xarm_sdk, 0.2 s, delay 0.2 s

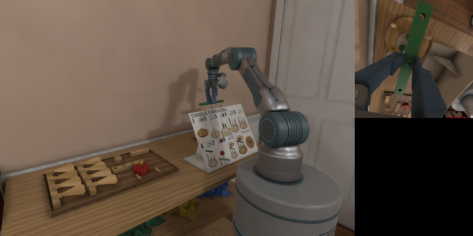R 674 -226 257, -10 -1 -100, -99 -14 10, 25. Base. Camera -388 686 507, 83 -49 -25, -51 -86 0
arm.set_servo_cartesian([673.8, -226.1, 257.1, 174.5, 0.3, -82.2])
arm.set_gripper_position(238)
base.move(0.0, 0.0, 0.0)

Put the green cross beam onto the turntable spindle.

arm.set_servo_cartesian([673.2, -226.3, 238.1, 174.6, 0.3, -82.2])
arm.set_gripper_position(0)
